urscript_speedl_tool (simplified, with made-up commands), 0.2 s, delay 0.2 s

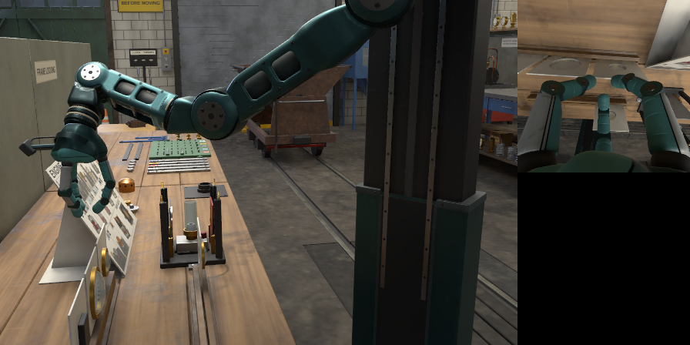R -339 293 958, 0 100 -1, 29 1 96, 26, tips 0 -22 153, 18 11 153, -18 11 153. Base. Camera 517, 0 23 97, 100 1 0

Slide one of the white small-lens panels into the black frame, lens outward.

speedl(in_tool([-0.002, -0.003, 0.000, 0.00, 0.00, 0.00]), a=5)
rq_move(210)
set_thumb([0.000, 0.000, 0.000])
set_index([0.000, 0.000, 0.000])
set_middle([0.000, 0.000, 0.000])
set_base([0.000, 0.000, -0.07])
